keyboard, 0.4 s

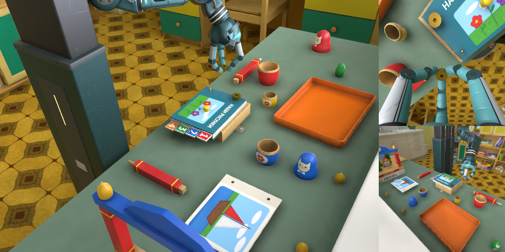R 72 553 978, 0 100 0, -93 0 37, 20, tips 0 -18 151, 15 9 151, -16 9 151. Base. Camera 670, -5 63 78, 100 7 0

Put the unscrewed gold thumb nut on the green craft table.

> d3 w3 x15
